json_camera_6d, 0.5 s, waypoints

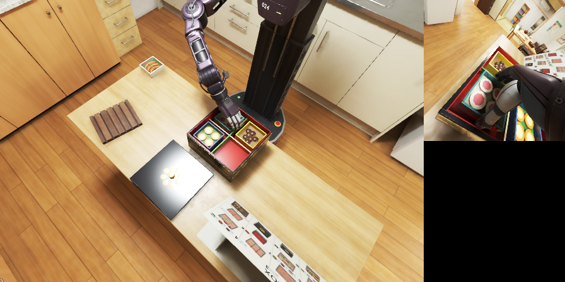R 76 -99 924, 1 44 90, 72 61 -31, 81, tips 13 -16 101, 18 93 102, 3 93 104, -11 94 101, -24 86 86. Base. Camera 879, 2 -46 -89
{"arm": {"position": [0.076, -0.099, 0.924], "rotation": [0.689, -0.655, 0.311, 0.725, 0.614, -0.312], "gripper": 0.081, "thumb": [0.013, -0.016, 0.101], "index": [0.018, 0.093, 0.102], "middle": [0.003, 0.093, 0.104], "ring": [-0.011, 0.094, 0.101], "little": [-0.024, 0.086, 0.086]}, "base": [0.000, 0.000, 0.000]}

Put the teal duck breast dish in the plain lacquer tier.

{"arm": {"position": [0.075, -0.104, 0.913], "rotation": [0.681, -0.646, 0.347, 0.711, 0.696, -0.099], "gripper": 0.081, "thumb": [0.013, -0.014, 0.101], "index": [0.018, 0.093, 0.102], "middle": [0.003, 0.093, 0.104], "ring": [-0.011, 0.094, 0.100], "little": [-0.024, 0.089, 0.085]}, "base": [0.000, 0.000, 0.000]}
